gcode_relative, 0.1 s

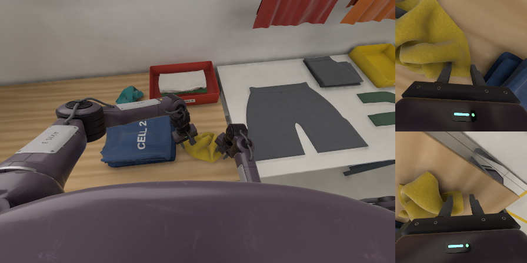R 388 -120 23, -8 16 -98, -74 -68 -5, 40. L 441 50 24, -10 -11 -99, -44 90 -5, 45. Base. Head 0 62. Camera 120 0 772, 47 0 -88, 0 -100 0

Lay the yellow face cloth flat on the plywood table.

T1 G91 G1 X3.0 Y2.5 Z-1.8
T2 G91 G1 X0.2 Y-0.1 Z-2.0
